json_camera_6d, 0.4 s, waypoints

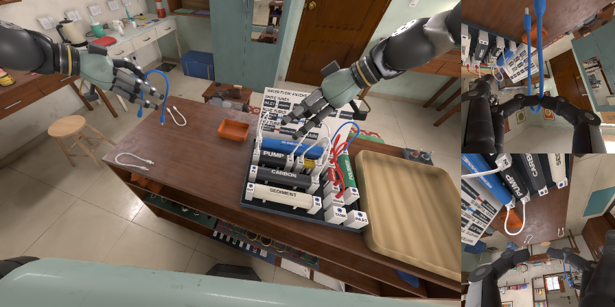R 189 -119 479, -55 30 78, -50 62 -60, 24, tips 0 -21 129, 23 102 129, 0 20 131, -23 103 129. L -234 -207 476, 66 -8 75, -46 -83 32, 0, tips 0 12 129, 23 -78 145, 0 -5 131, -23 -87 141. Base. Head 6 50. Camera 1475, 0 -63 -77
{"right": {"position": [0.189, -0.119, 0.479], "rotation": [0.663, 0.724, 0.193, -0.503, 0.621, -0.601], "gripper": 0.024, "thumb": [0.000, -0.021, 0.129], "index": [0.023, 0.102, 0.129], "middle": [0.000, 0.020, 0.131], "ring": [-0.023, 0.103, 0.129]}, "left": {"position": [-0.234, -0.207, 0.476], "rotation": [-0.596, 0.552, 0.583, -0.456, -0.830, 0.320], "gripper": 0.000, "thumb": [0.000, 0.012, 0.129], "index": [0.023, -0.078, 0.145], "middle": [0.000, -0.005, 0.131], "ring": [-0.023, -0.087, 0.141]}, "base": [0.000, 0.000, 0.000], "head": [0.097, 0.881]}

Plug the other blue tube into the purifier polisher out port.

{"right": {"position": [0.177, -0.120, 0.480], "rotation": [0.665, 0.722, 0.190, -0.504, 0.622, -0.600], "gripper": 0.024, "thumb": [0.000, -0.022, 0.129], "index": [0.023, 0.102, 0.130], "middle": [0.000, 0.020, 0.131], "ring": [-0.023, 0.103, 0.129]}, "left": {"position": [-0.156, -0.211, 0.455], "rotation": [-0.409, 0.600, 0.688, -0.376, -0.797, 0.473], "gripper": 0.001, "thumb": [0.000, 0.004, 0.124], "index": [0.023, -0.078, 0.145], "middle": [0.000, 0.008, 0.122], "ring": [-0.023, -0.089, 0.140]}, "base": [0.000, 0.000, 0.000], "head": [0.097, 0.881]}
